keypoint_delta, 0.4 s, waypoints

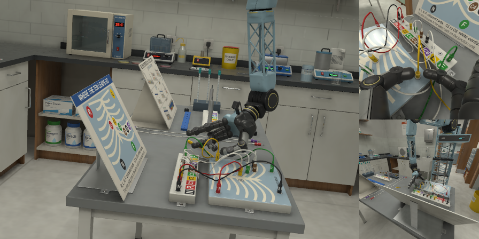R 166 439 1406, -58 57 -59, -72 0 70, 16, tips 0 -21 158, 30 123 158, 0 18 160, -30 123 159. Camera 1298, 2 24 97, 100 -9 0

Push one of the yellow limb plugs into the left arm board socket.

R496486496504514510510514503t500500500i500501499m500500500r500502498
